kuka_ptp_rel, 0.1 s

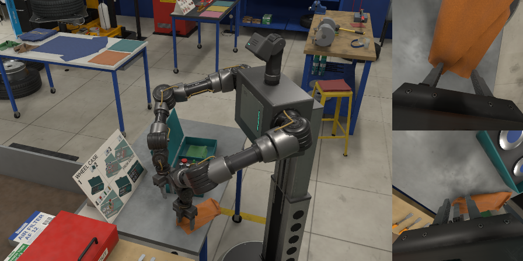R joints 81 12 -114 84 -56 1 43, 499 -72 957, -8 15 -98, -87 -49 -1, 36. L joints 73 1 -123 79 -55 -11 24, 451 54 866, 0 0 -100, -56 83 0, 66. Torso joints 933. Base. Camera 734 1236 2168, -23 -81 -54, -96 29 -2

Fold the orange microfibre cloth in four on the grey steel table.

R: PTP_REL {A1 0.02, A2 -0.06, A3 0.00, A4 -0.11, A5 -0.03, A6 0.07, A7 -0.03}
L: PTP_REL {A1 -0.14, A2 0.00, A3 -0.05, A4 -0.06, A5 0.10, A6 -0.09, A7 -0.05}
